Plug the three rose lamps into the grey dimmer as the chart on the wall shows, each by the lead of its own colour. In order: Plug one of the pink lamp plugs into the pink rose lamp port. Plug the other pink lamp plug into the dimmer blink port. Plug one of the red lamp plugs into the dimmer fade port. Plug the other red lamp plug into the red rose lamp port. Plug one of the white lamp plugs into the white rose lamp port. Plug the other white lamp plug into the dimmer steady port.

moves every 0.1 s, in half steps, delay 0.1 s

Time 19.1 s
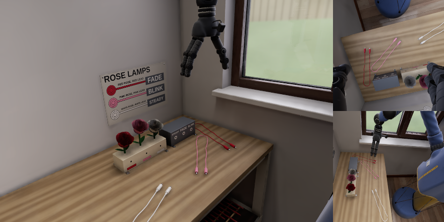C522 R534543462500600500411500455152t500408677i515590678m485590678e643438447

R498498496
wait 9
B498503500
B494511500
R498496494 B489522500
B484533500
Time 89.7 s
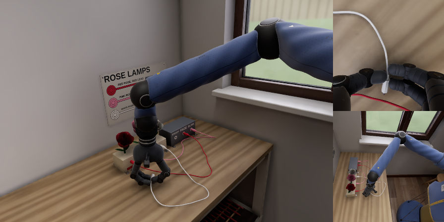C522 R477642425497600506400496505001t500486657i515508658m485511660e580515428

R542450536550476537500m500496498
R549460547558474535500t500503499i500498500m500495498
R557464559563474528500t500504498i500497499m500494497e624502507
R566470572559472511500e614506502
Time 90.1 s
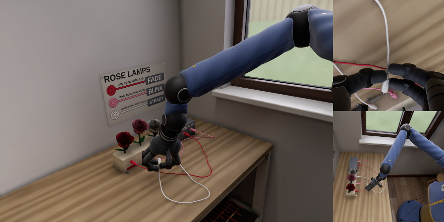C522 R485631434470588536405475482002t500486658i515508659m485511661e606509430

R575478586548472493500t500505497i500497498m500493497e608500496
R579490597533472478500t500506497i500497498e593490491
R574502600516472465500e567482490
R563510594496472458500e542496494
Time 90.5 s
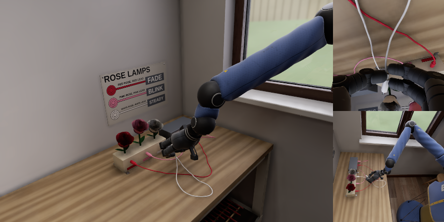C522 R501626454461573557412489455000t500486658i515507659m485511661e627507429

R547516585476474457500i500497499e514512501
R538518576460478458500e482522507
R526518566452482459500e443530513
R517520557452484465500
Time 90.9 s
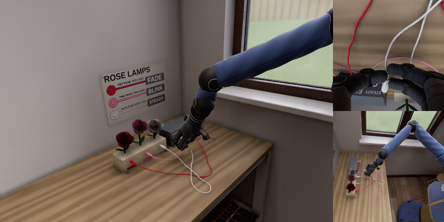C522 R512630471474587542421506439000t500487658i515507659m485511661e631507429

R505522550459490474500
R496520544471494482500
R488514533487498489500
R487508521t500505498i500498499
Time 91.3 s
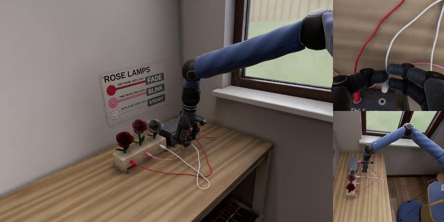C522 R516636484493600507429500429000t500487658i515506659m485511661e614512431

R492502508t500504498i500499499m500494497
Rt500502499i500500499m500495498
Ri500499500
Ri500499500
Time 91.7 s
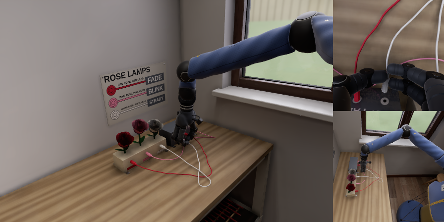C522 R514638487495600505429500429000t500487658i515507659m485511661e608513431

hold
hold
R496498506498488498500
R489500511496478496500
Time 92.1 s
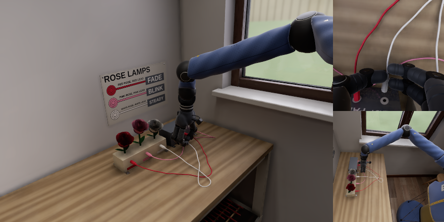C522 R514638487495600505430500429000t500486658i515507660m485511661e608513431

R485500511498484496500t500503499
R487498509
R492496508
R494496506
